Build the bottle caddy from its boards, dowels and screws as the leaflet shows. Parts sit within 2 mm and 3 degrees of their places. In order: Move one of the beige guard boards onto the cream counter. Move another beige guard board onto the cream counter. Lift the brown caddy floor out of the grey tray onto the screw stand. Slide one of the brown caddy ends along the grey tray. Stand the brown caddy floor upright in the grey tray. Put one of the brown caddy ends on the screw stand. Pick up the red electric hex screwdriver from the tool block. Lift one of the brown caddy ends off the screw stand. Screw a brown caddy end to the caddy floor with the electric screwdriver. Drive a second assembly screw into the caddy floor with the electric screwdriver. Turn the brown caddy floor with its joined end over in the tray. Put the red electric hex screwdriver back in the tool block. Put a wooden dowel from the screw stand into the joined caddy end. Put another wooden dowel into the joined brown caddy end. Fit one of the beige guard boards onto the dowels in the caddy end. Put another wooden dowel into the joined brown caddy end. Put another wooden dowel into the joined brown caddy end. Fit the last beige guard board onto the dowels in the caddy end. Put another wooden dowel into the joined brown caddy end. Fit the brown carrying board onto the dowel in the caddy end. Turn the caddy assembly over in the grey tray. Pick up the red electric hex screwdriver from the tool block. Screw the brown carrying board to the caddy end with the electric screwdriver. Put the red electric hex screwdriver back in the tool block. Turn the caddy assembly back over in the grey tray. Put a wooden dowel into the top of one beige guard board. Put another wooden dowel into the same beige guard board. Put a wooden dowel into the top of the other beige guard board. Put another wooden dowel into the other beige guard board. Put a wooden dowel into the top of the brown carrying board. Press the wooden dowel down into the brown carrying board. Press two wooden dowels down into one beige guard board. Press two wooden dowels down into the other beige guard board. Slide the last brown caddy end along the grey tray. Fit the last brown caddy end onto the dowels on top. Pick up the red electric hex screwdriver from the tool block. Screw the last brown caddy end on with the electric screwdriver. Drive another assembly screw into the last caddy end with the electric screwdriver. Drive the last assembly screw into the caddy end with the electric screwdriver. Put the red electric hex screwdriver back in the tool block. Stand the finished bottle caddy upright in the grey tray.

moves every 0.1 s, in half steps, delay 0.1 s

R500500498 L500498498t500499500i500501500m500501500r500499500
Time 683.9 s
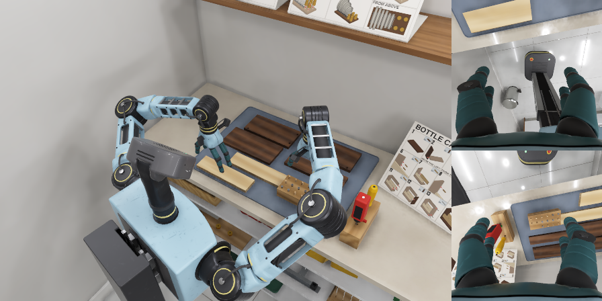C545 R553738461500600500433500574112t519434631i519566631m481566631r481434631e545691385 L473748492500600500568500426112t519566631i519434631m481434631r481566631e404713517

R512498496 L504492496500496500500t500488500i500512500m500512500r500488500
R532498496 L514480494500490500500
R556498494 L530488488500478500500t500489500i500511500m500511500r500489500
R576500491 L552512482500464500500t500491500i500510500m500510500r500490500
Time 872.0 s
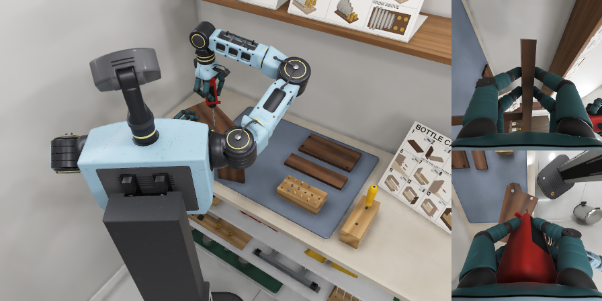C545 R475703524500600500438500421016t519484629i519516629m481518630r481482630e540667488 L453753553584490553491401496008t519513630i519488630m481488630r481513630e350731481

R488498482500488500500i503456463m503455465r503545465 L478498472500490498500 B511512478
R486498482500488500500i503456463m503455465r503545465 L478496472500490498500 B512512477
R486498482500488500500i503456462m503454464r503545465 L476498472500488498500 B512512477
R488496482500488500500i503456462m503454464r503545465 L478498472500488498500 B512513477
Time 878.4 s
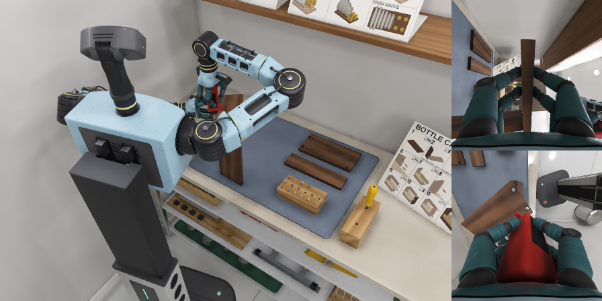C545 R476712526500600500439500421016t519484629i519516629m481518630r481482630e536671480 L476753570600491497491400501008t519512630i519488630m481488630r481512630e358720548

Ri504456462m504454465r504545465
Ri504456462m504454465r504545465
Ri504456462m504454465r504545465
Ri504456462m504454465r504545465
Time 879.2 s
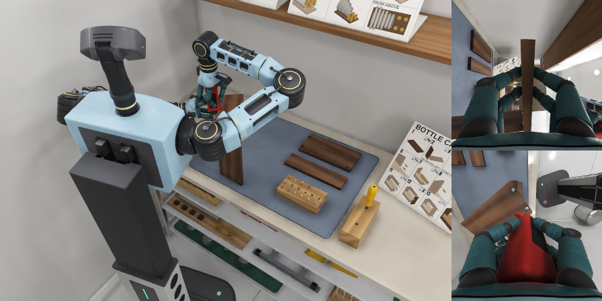C545 R476712526500600500439500421016t519484629i519516629m481518630r481482630e536671480 L476754570600491497491400501008t519512630i519488630m481488630r481513630e358720548

Ri504456462m504454465r504545465
R498496496i504456462m504454465r504545465
Ri504456462m504454465r504545465
Ri504456461m504454464r504545464
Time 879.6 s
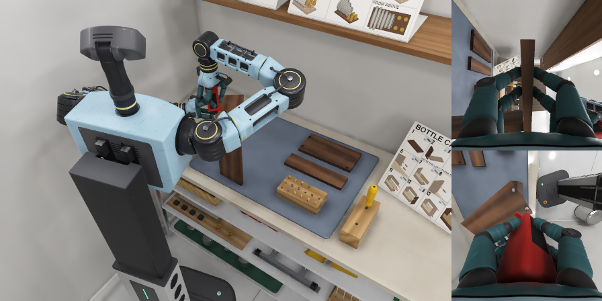C545 R476712526500600500439500421016t519484629i519516629m481518630r481482630e536671480 L476754570600491497491400501008t519512630i519488630m481488630r481513630e359720548

Ri504456461m504454464r504545464
R496498498i504456462m504454465r504545465 L494496498 B501500498
R492498498500498500500i504456462m504455465r504545465 L490498498500498498500 B501501495
R490498500500496500500i504456462m504455465r504545465 L486498498500496498500 B502501493
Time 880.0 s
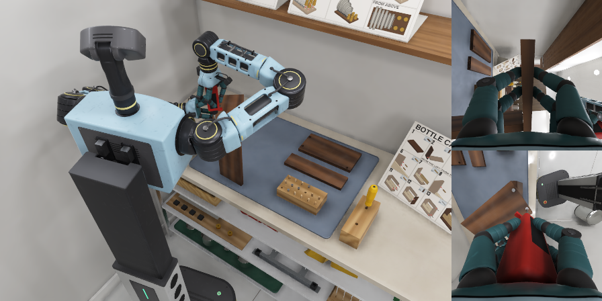C545 R476712526500600500439500421016t519484629i519516629m481518630r481482630e536671480 L476753570600491497491400501008t519512630i519488630m481488630r481512630e359720548

R488496500500494500500i504456461m504454464r504545464 L480498500500494498500 B503501491
R486496500500494500500i504456461m504454464r504545464 L476496500500494500500 B503502489
R484498500500494500500i504456462m504455465r505545465 L474498500500494500500 B504502487
R480498500500494500500i504456462m505455465r505545465 L470498500500492498500 B504502485
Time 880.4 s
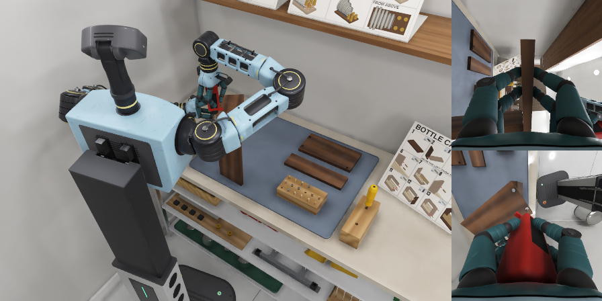C545 R476712526500600500439499421016t519484629i519516629m481518630r481482630e536671480 L476754570600491497492400501008t519512630i519488630m481488630r481512630e358720550

R478496500500492500500i504456461m505455464r505545464 L466498498500492498500 B505502483
R476496500500490502500i504456461m505454464r505545464 L462498500500490498500 B505503482
R474496500502490502500i504456461m505454464r505545464 L460498500500490498500 B506503480
R472498502502490500500i504456461m505455464r505545464 L458498500500490498500 B506503479
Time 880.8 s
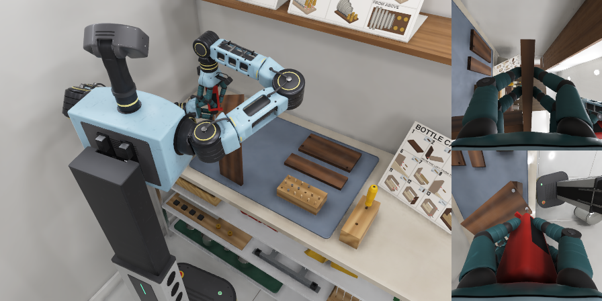C545 R476712526499600499439499421016t519484629i519516629m481518630r481482630e535671479 L476754570600491497491400501008t519512630i519487630m481488630r481513630e357720554

R472498502500488500500i504456461m505455464r505545464 L456498500500490498500 B506503478
R472498502500488500500i504456461m505455464r505545464 L454498500500488498500 B507503477
R470498500500488500500i504456461m505455464r505545464e486492520 L452498500500488498500 B507503476
R470498500500488500500i504456461m505455464r505545464e484488520 L452498500500488498500 B507504476
